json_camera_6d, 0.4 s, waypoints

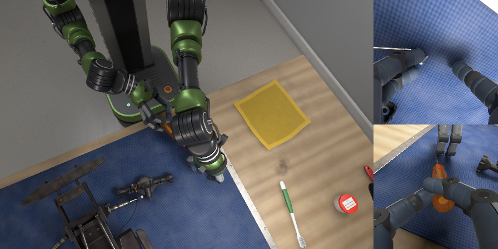R -62 -7 723, 62 78 6, -64 55 -53, 0, tips 0 -8 142, 12 -4 140, -12 20 148. L 51 141 706, -7 42 90, 78 59 -21, 34, tips 0 28 146, 12 -20 146, -12 -26 147. Camera 722, 6 -36 -93
{"right": {"position": [-0.062, -0.007, 0.723], "rotation": [0.446, -0.293, -0.845, -0.643, 0.552, -0.531], "gripper": 0.000, "thumb": [0.000, -0.008, 0.142], "index": [0.012, -0.004, 0.140], "middle": [-0.012, 0.020, 0.148]}, "left": {"position": [0.051, 0.141, 0.706], "rotation": [0.625, -0.687, 0.371, 0.777, 0.593, -0.212], "gripper": 0.034, "thumb": [0.000, 0.028, 0.146], "index": [0.012, -0.020, 0.146], "middle": [-0.012, -0.026, 0.147]}}

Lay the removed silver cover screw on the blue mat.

{"right": {"position": [-0.054, -0.008, 0.697], "rotation": [0.540, -0.175, -0.823, -0.616, 0.584, -0.528], "gripper": 0.000, "thumb": [0.000, 0.010, 0.133], "index": [0.012, -0.011, 0.137], "middle": [-0.012, -0.014, 0.131]}, "left": {"position": [0.051, 0.143, 0.709], "rotation": [0.626, -0.686, 0.371, 0.776, 0.592, -0.216], "gripper": 0.036, "thumb": [0.000, 0.027, 0.146], "index": [0.012, -0.027, 0.147], "middle": [-0.012, -0.026, 0.146]}}
